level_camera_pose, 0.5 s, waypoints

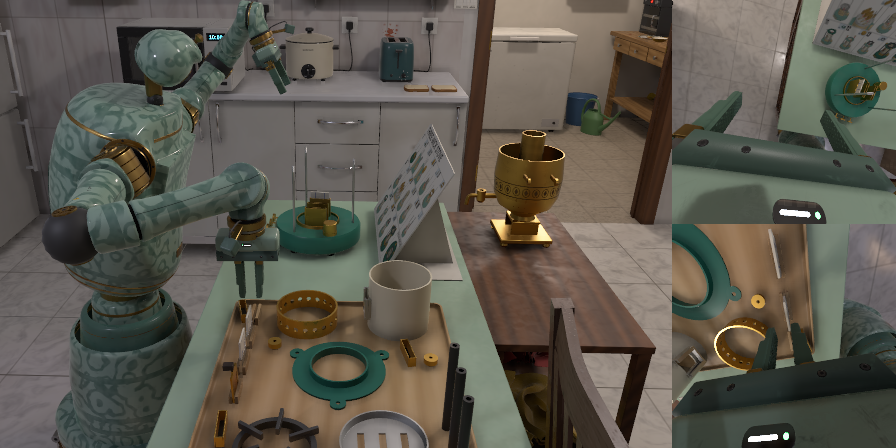R -156 590 1012, 0 100 0, -100 0 -1, 20. L -147 359 1788, 42 91 -1, -3 0 -100, 110. Base. Camera 705, 0 41 91, 100 -1 0
R461647503500600500400500499020 L463590697542591499497500400110 B500500500

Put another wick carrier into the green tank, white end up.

R461650501500600500400500503020 B500501500
